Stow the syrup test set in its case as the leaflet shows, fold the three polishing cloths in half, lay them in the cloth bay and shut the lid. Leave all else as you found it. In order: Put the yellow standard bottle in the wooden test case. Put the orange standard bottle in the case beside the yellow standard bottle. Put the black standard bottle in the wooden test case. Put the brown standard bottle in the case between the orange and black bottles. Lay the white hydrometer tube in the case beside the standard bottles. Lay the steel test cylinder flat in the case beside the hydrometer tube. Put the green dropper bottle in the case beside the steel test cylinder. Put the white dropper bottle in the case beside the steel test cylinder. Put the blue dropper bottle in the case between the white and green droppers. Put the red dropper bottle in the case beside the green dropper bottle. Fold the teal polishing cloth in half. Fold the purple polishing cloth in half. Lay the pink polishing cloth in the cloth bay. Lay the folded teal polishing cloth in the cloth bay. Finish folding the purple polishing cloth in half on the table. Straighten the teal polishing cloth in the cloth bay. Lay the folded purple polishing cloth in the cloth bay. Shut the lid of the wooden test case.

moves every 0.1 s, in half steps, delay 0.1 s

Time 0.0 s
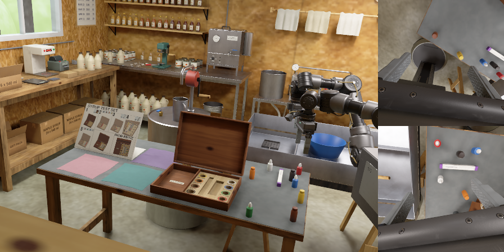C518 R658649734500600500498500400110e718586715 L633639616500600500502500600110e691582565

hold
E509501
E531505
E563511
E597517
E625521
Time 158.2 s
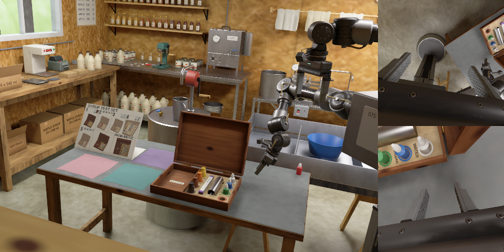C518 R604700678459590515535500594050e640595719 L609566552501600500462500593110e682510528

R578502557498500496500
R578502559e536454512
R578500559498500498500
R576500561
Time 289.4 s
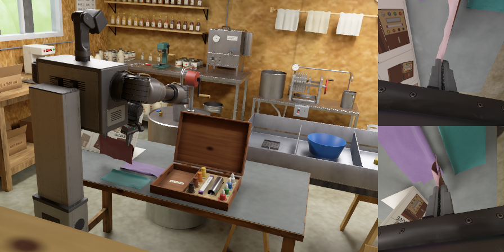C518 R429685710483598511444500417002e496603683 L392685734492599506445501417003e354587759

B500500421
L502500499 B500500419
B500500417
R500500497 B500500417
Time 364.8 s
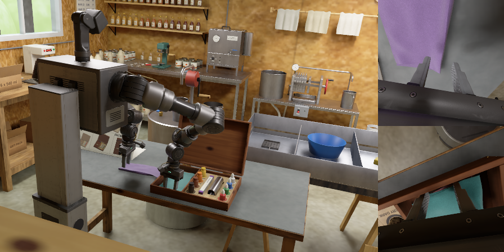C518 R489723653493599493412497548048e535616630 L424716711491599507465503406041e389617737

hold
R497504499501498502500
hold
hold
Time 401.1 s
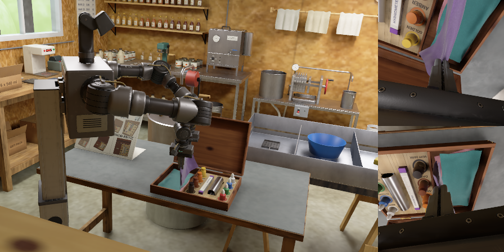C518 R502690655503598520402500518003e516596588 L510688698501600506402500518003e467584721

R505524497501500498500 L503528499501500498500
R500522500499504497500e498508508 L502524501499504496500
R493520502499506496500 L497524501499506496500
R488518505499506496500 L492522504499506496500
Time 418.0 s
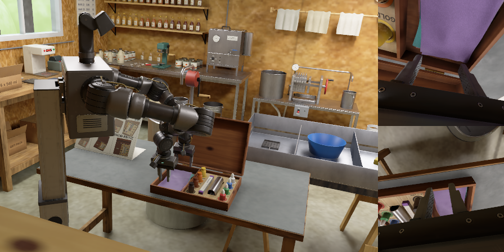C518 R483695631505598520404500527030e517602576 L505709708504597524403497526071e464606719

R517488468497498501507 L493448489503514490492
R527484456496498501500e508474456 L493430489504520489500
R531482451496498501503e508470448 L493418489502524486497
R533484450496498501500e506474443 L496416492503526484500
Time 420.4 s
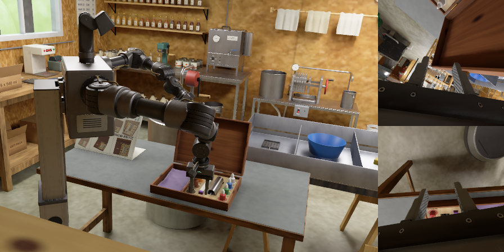C518 R523683585502599510402500519050e513583526 L526634715576562481500529596041e427573767

R525496476 L543464531503528484500e490498505
R519496481 L541476534502522486500
R513498487497500501500 L539488536502518488500
R508498494 L538502540501514490500
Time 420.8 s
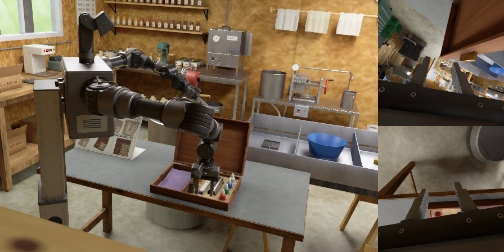C518 R527682581502600509402500518050e511583524 L535627721578554468520526594041e425574768

R503500499 L535510541501512492500
L533514542500510494500
L531512540502508494500
L529510533502506494500
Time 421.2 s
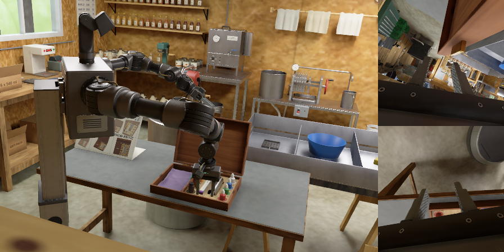C518 R528682580501600508402500518050e512582524 L542629729577551462530525592041e427577767

L523510526501506496500
L515506518
L510502514501502498500
hold
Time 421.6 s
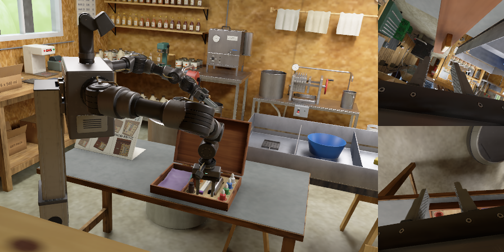C518 R528682580501600508402500518050e512582524 L546631734577549459534523591041e430580765

hold
hold
hold
hold
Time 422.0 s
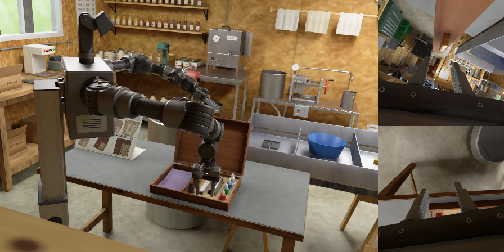C518 R528682580501600508402500518050e512582524 L547631735577549459534523591041e431580765

L500504500
L501506498
L502510494
L504514493
L505518491
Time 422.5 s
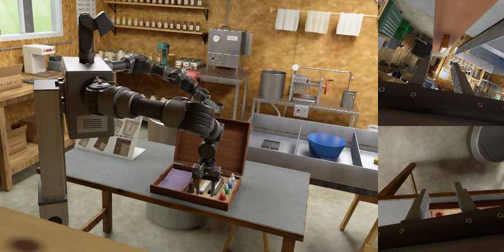C518 R528682580501600508402500518050e512582524 L547632735577549459534523591041e431581765

L505518491
L505518491
L504520493
L504518493
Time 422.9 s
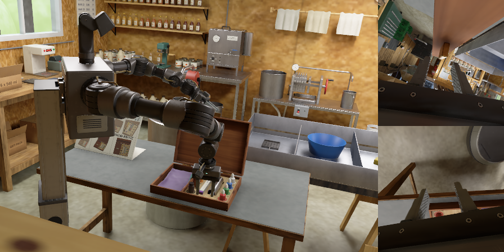C518 R528682580501600508402500518050e512582524 L548636733577549459534523591041e433583764

L504516493
L504512493
L501508496
L501504498
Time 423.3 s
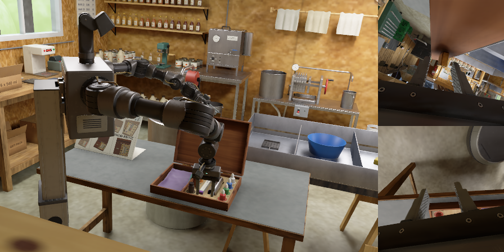C518 R528682580501600508402500518050e512582524 L549639732577549459534523591041e434585763

hold
hold
hold
L500498500500500500496
hold
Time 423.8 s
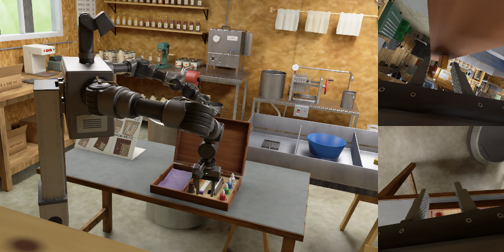C518 R528682580501600508402500518050e512582524 L549640731577549459534523591041e434586763

L500500500500500500496
L500500500500500500496
hold
L498500499500500500496
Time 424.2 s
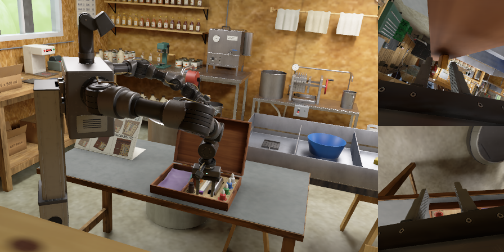C518 R528682580501600508402500518050e512582524 L549640731577549459534523591033e434586763

L498500499
L500500500500500500496
hold
L500500500500500500496
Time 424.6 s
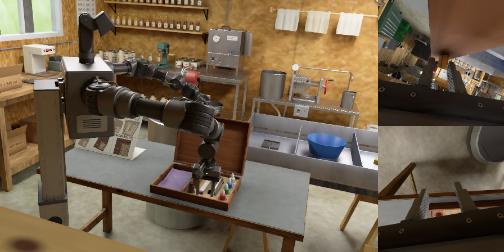C518 R528682580501600508402500518050e512582524 L549640731577549459534523591025e434586763

hold
L498498499500500500496
hold
L500498500500500500496
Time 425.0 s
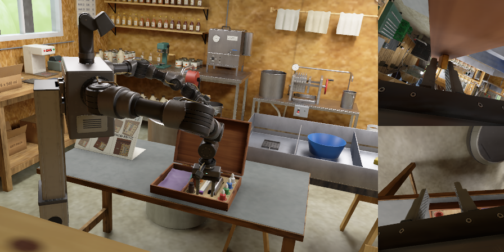C518 R528682580501600508402500518050e512582524 L549640731577549459534523591017e434586763

hold
L500500500500500500496
hold
L500500500500500500497
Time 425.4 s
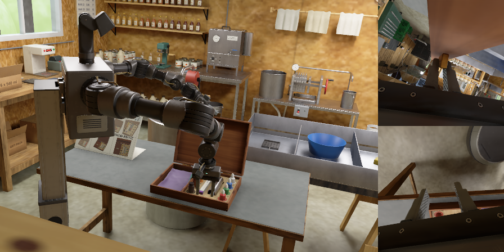C518 R528682580501600508402500518050e512582524 L549640731577549459534523591010e434586763

hold
hold
L498500499500500500505
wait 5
L497498495503500499500
L495496488505500497500
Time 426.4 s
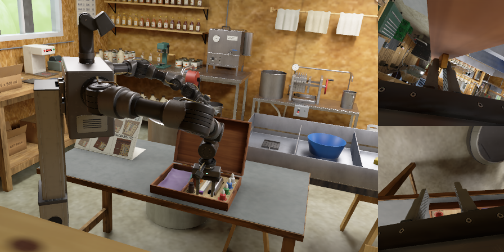C518 R528682580501600508402500518050e512582524 L549640731577549459534524591010e434586763

L492494479508500496500
L488492471510500495500
L484490459515500494500
L482490452519500494500e499474502
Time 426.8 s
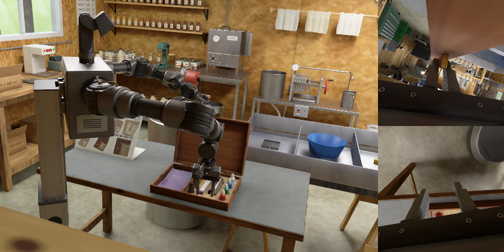C518 R528682580501600508402500518050e512582524 L548638728578549461534519592010e433585763

L478490444521500494500e502476501
L476492438523500493500e503480497
L475494435523500493500e511484493
L475496435524500491500e516482488
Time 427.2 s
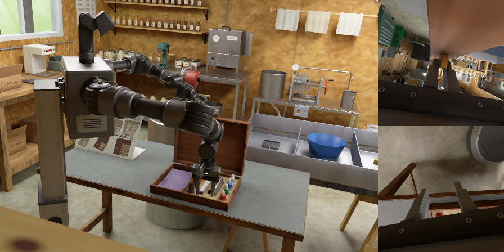C518 R528682580501600508402500518050e512582524 L543636715581550469535502594010e433580764

R500498500 L477500436524500491500e519490485
L475504435524500491500e527496481
L477506436524500491500
L477510436524500491500
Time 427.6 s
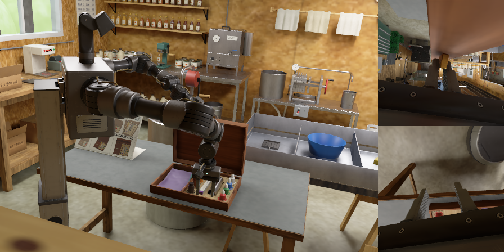C518 R528682580501600508402500518050e512582524 L538636703584549477534485593010e436578761

L477512436524500491500
L476516438523500493500
L477518440523500493500
L479520443523500493500
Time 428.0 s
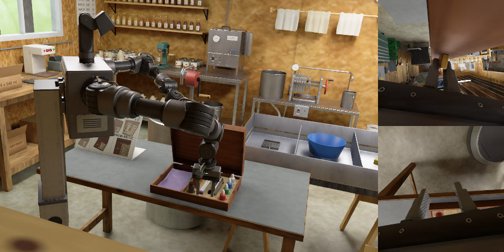C518 R528682580501600508402500518050e512582524 L534638691587547483533470589010e443579756

L479520447521500492500
L482520452519500494500e539510458
L486520460516500495500e534508459
L489516469515500494500
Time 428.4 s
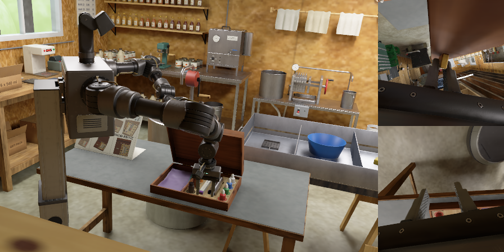C518 R528682580501600508402500518050e512582524 L530642679589544491531455584010e451581748

L493510483
hold
hold
hold
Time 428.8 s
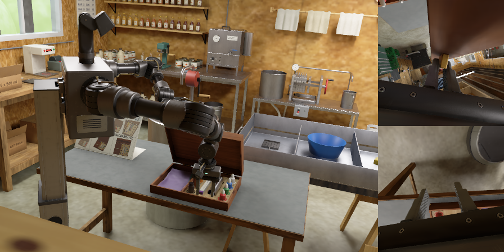C518 R528682580501600508402500518050e512582524 L528643676590543493530450581010e454582743

L503498505502500501510
L503496505503500499524
L501496503505498497500
L501498498507500498534
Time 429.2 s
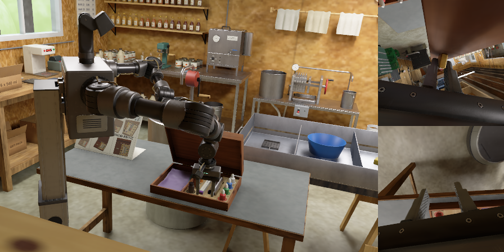C518 R528682580501600508402500518050e512582524 L529643676590543493530450581014e454582743

L497502491509500497500
L495504488510500495519
L493508483509498499500
L494510481506498502515
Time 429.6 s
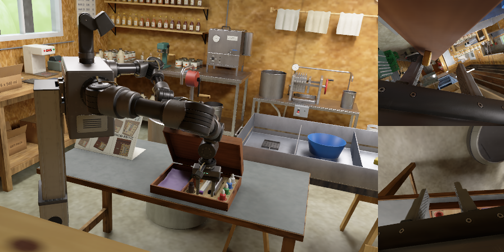C518 R528682580501600508402500518050e512582524 L528644675591541496529444577062e456582741

L492514479503498503500
L490518478503496503500
L488524471503496503500
L485532462503496505500
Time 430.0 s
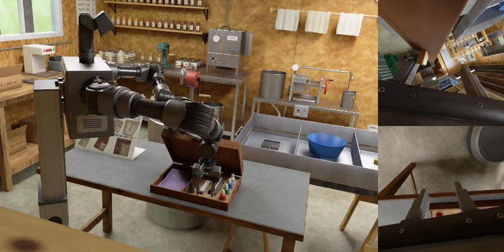C518 R528682580501600508402500518050e512582524 L527646671590543499529442577077e458588737

L485540457504494506500
L485544457504494506500
L484546459504494506500
L485546462503496505500
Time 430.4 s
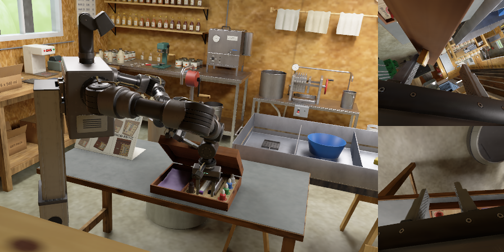C518 R528682580501600508402500518050e512582524 L523655662588547503528441576077e460605730

L485550463503496505500
L486550466503494505500
L488552467504494506500
L487554468504496506500
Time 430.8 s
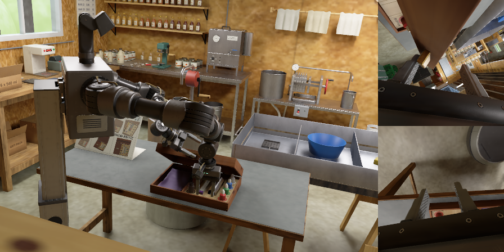C518 R528682580501600508402500518050e512582524 L520665654586550507528441576077e460616721

L490554472504496506500
L490556474502494507500
L491558476502494507500
L490560478503496505500
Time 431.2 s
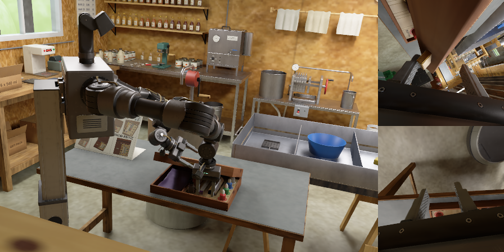C518 R528682580501600508402500518050e512582524 L518676648584554512528440575077e460623712

L491556482503496505500
L492554485503496505500
L494552487503496505500
L495548490503496503500
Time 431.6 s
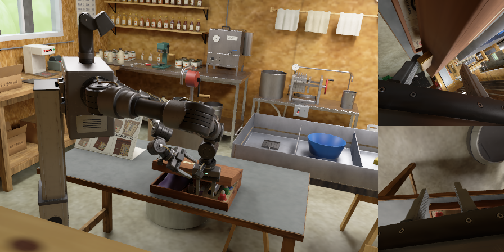C518 R528682580501600508402500518050e512582524 L517687644581556515528440575077e461626704

L496544492503496503500
L496540492503496505500
L497538495503496505500
L497534497
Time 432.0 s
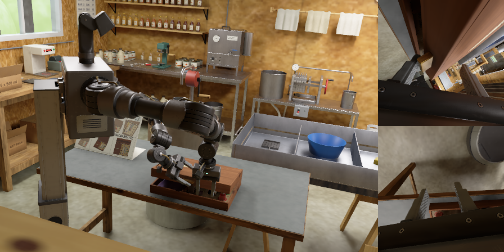C518 R528682580501600508402500518050e512582524 L516696642579558518528439574077e460628697

L499530497501498503500
L500528500501498503500
L500524500501496503500
L499520502
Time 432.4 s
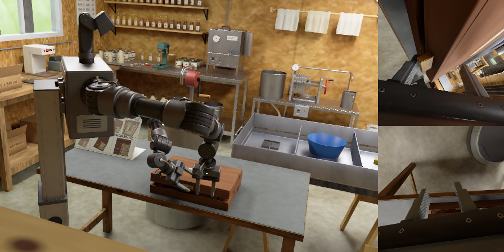C518 R528682580501600508402500518050e512582524 L516702641578559520527439574078e460630692

L499518502501498503500
L499516502
L499514502
L499510502503500499500
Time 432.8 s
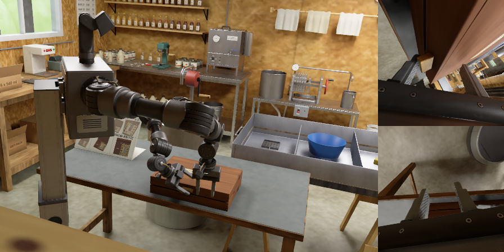C518 R528682580501600508402500518050e512582524 L516706641577560522527438574077e459631690

L499508502
L499506502504500499500
L499506502
hold
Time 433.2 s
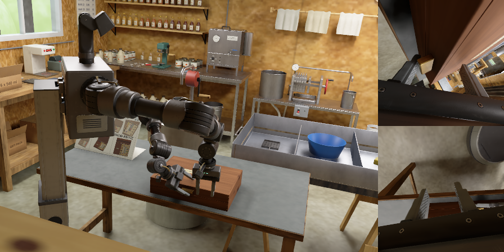C518 R528682580501600508402500518050e512582524 L516708641577559523527437573077e459632688

L500500500
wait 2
L500502500
hold
L500504500
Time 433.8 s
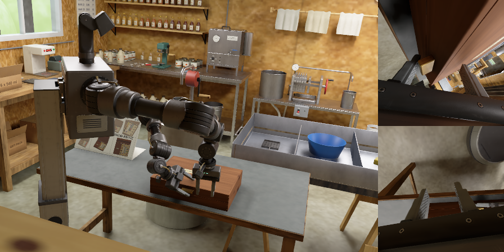C518 R528682580501600508402500518050e512582524 L516708641577559523527436572077e459632687

L498506499
L498508499
L498508499
L500510500
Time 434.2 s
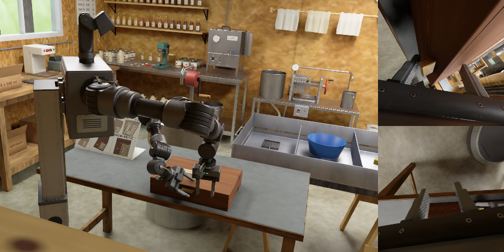C518 R528682580501600508402500518050e512582524 L516709641578559523527436572078e459632687

hold
L499510502
hold
hold
L497508501
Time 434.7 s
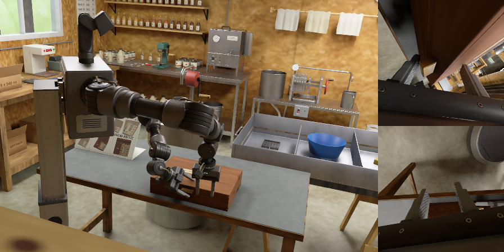C518 R528682580501600508402500518050e512582524 L516709641578558524526435571078e459632686

L497504501
L494498500
L490492497
L483484494
L475478492
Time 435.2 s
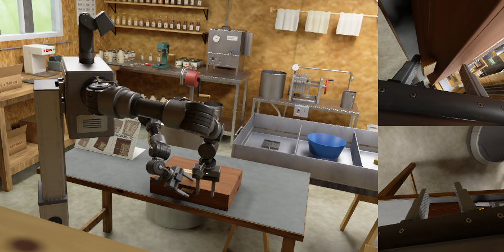C518 R528682580501600508402500518050e512582524 L515709641578559523527436572077e459632687

L469476492
L471474493
L473468493
L475460492499500497500
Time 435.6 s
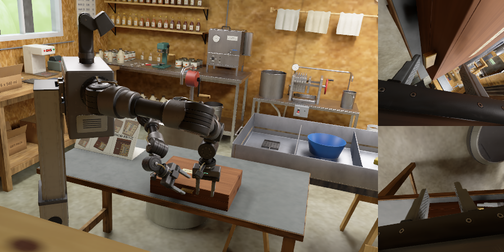C518 R528682580501600508402500518050e512582524 L509704639577559523527437572077e457635690

L478448495497502495500
L480438498496504494503
L481432513494506492500
L481432527494508492505
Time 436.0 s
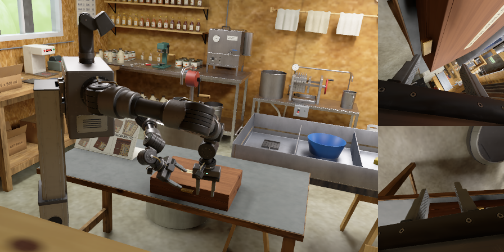C518 R528682580501600508402500518050e512582524 L505696638578558521527437573077e453639695

L480430542493510489500
L478430548493510489500e486488582
L478430549493508489500e487482580
L478434548492508491504e484482575
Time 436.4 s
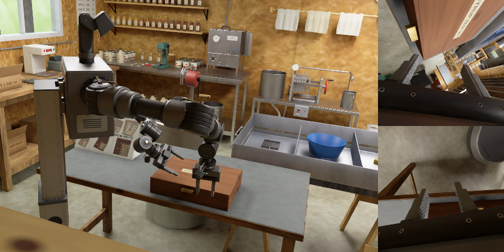C518 R528682580501600508402500518050e512582524 L501682643583554514528439574082e450639709

L483446539494508492500e487482559
L489460528496506492500e493486542
L493480515e498492520
L498492506
